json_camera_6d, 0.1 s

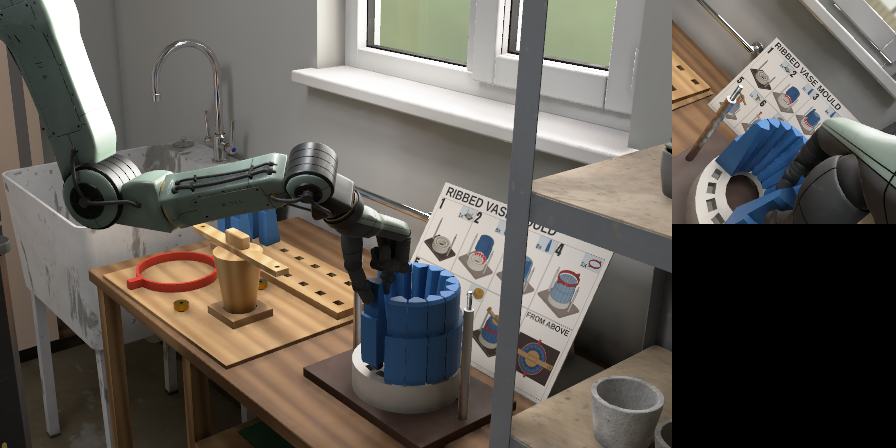R 66 103 1404, 11 94 33, 73 -30 62, 10, tips 20 34 148, 21 74 150, 8 54 76, -13 51 68. Camera 814, 0 -94 -35
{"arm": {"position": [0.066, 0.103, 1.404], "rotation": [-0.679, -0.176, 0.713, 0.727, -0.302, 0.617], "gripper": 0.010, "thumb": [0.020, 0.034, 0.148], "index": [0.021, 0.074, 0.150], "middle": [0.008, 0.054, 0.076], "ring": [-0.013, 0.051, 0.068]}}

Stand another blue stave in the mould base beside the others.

{"arm": {"position": [0.067, 0.102, 1.402], "rotation": [-0.677, -0.173, 0.715, 0.727, -0.302, 0.616], "gripper": 0.000, "thumb": [0.022, 0.054, 0.143], "index": [0.024, 0.054, 0.143], "middle": [0.008, 0.053, 0.076], "ring": [-0.013, 0.051, 0.067]}}
